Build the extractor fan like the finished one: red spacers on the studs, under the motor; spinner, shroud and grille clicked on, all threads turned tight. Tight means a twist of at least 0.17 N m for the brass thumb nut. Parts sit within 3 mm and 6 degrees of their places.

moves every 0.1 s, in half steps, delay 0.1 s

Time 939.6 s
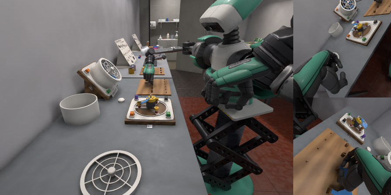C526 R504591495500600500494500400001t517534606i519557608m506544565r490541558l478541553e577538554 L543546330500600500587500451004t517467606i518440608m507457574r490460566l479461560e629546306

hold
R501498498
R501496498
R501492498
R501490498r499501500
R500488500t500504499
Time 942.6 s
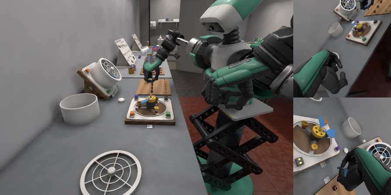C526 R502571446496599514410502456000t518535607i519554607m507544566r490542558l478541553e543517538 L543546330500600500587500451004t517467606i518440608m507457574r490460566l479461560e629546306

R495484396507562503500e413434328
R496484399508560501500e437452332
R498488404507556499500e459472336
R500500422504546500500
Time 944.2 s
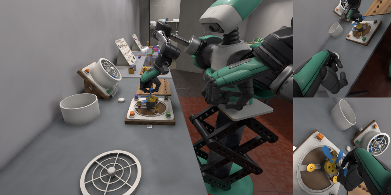C526 R500572416516595525402513516000t518535607i519554607m507544567r490541560l479541555e519506484 L543546330500600500587500451004t517467606i518440608m507457574r490460566l479461560e629546306

R498502499504494480500
hold
hold
R500500500
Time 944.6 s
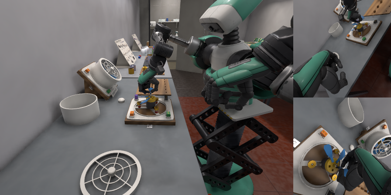C526 R500572416527592528404524513000t518535607i519554607m507544567r490541560l479541555e518508483 L543546330500600500587500451004t517467606i518440608m507457574r490460566l479461560e629546306

hold
hold
R499500502
R499500502
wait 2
R500504500500492500500
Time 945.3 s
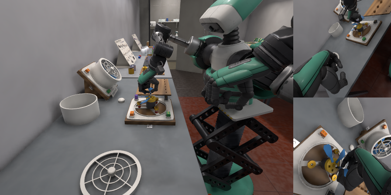C526 R500572416526592528404523513000t518535607i519554607m507544567r490541560l479541555e518508484 L543546330500600500587500451004t517467606i518440608m507457574r490460566l479461560e629546306

R500508500497484501500
R500510500497484501500e501498513
R500508500
R500504500
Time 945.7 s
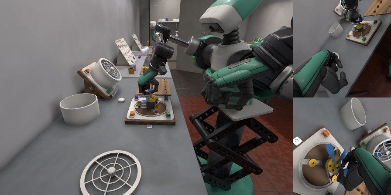C526 R500574416524593529403523505000t518535607i519554607m507544567r490541560l479541555e518509485 L543546330500600500587500451004t517467606i518440608m507457574r490460566l479461560e629546306

R500504500
hold
hold
hold
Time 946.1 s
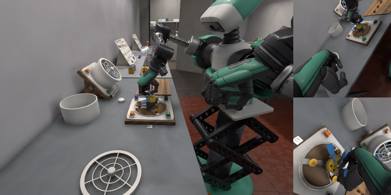C526 R500575416523593529403523504000t518535607i519554607m507544567r490541560l479541555e518509485 L543546330500600500587500451004t517467606i518440608m507457574r490460566l479461560e629546306

hold
hold
R502498501
hold
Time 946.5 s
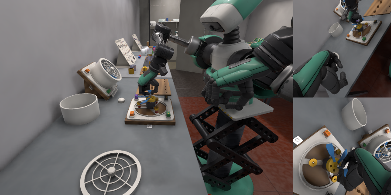C526 R500575416523593529403523504000t518535607i519554607m507544567r490541560l479541555e518509485 L543546330500600500587500451004t517467606i518440608m507457574r490460566l479461560e629546306

hold
Rt499503498m500500501
hold
R500502500
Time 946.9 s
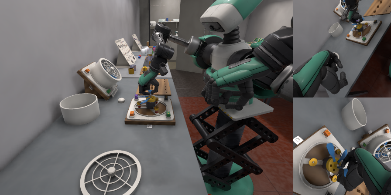C526 R500574416523593529403523504000t518535607i519554607m507544567r490541560l479541555e518509485 L543546330500600500587500451004t517467606i518440608m507457574r490460566l479461560e629546306

R500506500
R500508500
R500510500
R500508500t500501500i500499500
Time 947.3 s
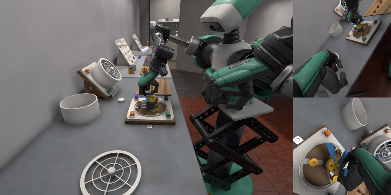C526 R500575416523593529403523504000t517536606i519554607m507544568r490541560l479541555e517509485 L543546330500600500587500451004t517467606i518440608m507457574r490460566l479461560e629546306

Rt500499500i500501500
hold
Rt500497501i500503501
Rt500496500i499504501
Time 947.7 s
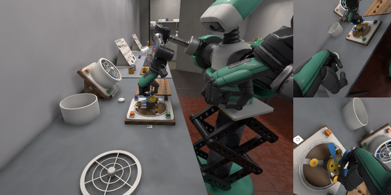C526 R500576416523593529403523504000t517536606i519553606m507544568r490541560l479541555e517509485 L543546330500600500587500451004t517467606i518440608m507457574r490460566l479461560e629546306

Ri499505501
Rt500499500i499505501
hold
Ri499504502
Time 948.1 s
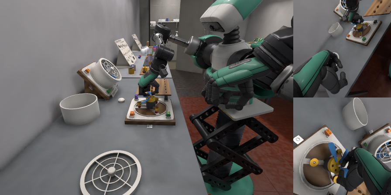C526 R500576416523593529403523504002t517532606i519555605m507544568r490541560l479541555e517509485 L543546330500600500587500451004t517467606i518440608m507457574r490460566l479461560e629546306

Ri499504502
Ri499504503
Ri499505503
R498500499
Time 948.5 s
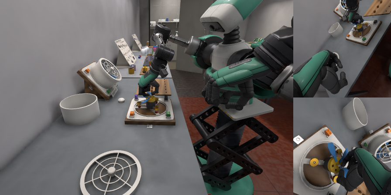C526 R500576416523593529403523504002t517533606i519556606m507544568r490541560l479541555e517509485 L543546330500600500587500451004t517467606i518440608m507457574r490460566l479461560e629546306

R498496499
hold
R499496502
hold
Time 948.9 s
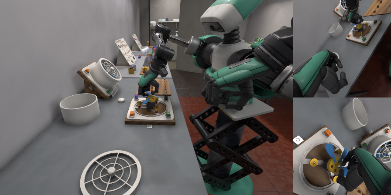C526 R500576416523593529403523504004t517533606i518560608m507544568r490541560l479541555e517509485 L543546330500600500587500451004t517467606i518440608m507457574r490460566l479461560e629546306

Rm500500501r500500501l500500501
Ri500499499m500499504r500499503l500499502
R500490500m500499505l500498503
R500470500m500500502r500499503
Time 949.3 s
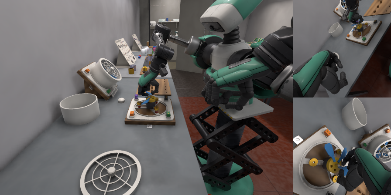C526 R500575416523593529403523504004t517533606i518561608m507544569r490541561l479540556e517509485 L543546330500600500587500451004t517467606i518440608m507457574r490460566l479461560e629546306

R501456498498498499500m500500502r500500502l500500502
R501458498497498501500m500500502r500500502
R500468500484496502500r500500502l501500502
R501478503463494506500e510502571
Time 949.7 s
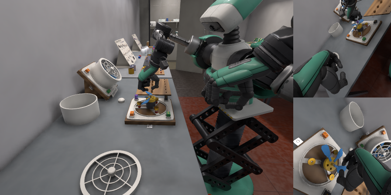C526 R500568416523593528403523503004t517533606i518560608m507543573r490540565l478539558e518507486 L543546330500600500587500451004t517467606i518440608m507457574r490460566l479461560e629546306

R501484507447490508500e514518603
R501486507440488508500e520530614
R500484504439488507500i500501500
R500488504439490505500
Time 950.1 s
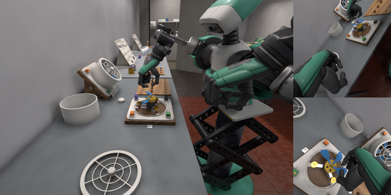C526 R500564415517599498402517490004t517533606i518560608m507543574r490540566l479539560e521510504 L543546330500600500587500451004t517467606i518440608m507457574r490460566l479461560e629547305

R500490504439490501500
R498492504440488499500
R498494504444488499500
R499500502451490497500e542544556
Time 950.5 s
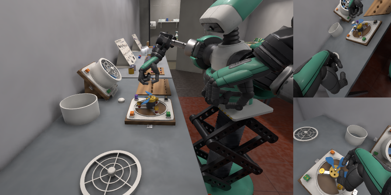C526 R500562414517589458403507477004t517533606i518561608m507543574r490540566l479539560e529522525 L543546330500600500587500451004t517467606i518440608m507457574r490460566l479461560e629547306

R500510500467494497500
R498520499484498498500
R498524499
R498514499
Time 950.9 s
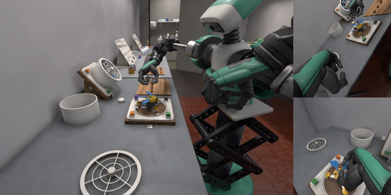C526 R500563414520576438404502471004t517533606i518561608m507543574r490540566l479539560e535529533 L543545330500600500587500451004t517467606i518440608m507457574r490460566l479461560e629546306

hold
hold
R501480507502498501500
R502466520504492502500
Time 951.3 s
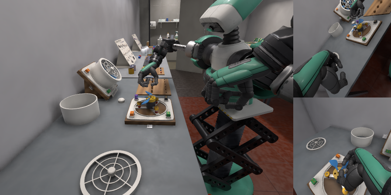C526 R500565414520576438404502471004t517533606i518561608m507543574r490540566l479539560e535530533 L543546330500600500587500451004t517467606i518440608m507457574r490460566l479461560e629546306

R501476550509482504500
R501498581517470507500
R501510598520464510500
R504516601519460512500
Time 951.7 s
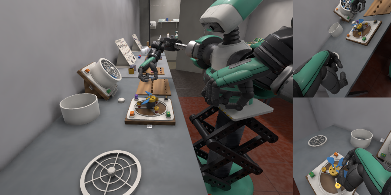C526 R500561423525580446408502460004t517533606i518561608m507543574r490540566l479539560e541529539 L543546330500600500587500451004t517467606i518440608m507457574r490460566l479461560e629546306

R504518601518460514500
R506518602518460514500
R506516602517462516500
R506518602517460516500
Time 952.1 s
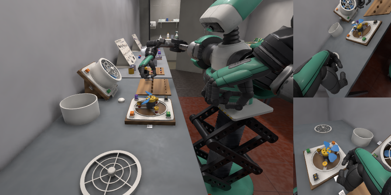C526 R502565445530589465422501437004t517533606i518561608m507543574r490540566l479539560e554532547 L543546330500600500587500451004t517467606i518440608m507457574r490460566l479461560e629546306

R505518604515460517500
R505520604515460517500
R505518604514462519500
R508518603511462520500
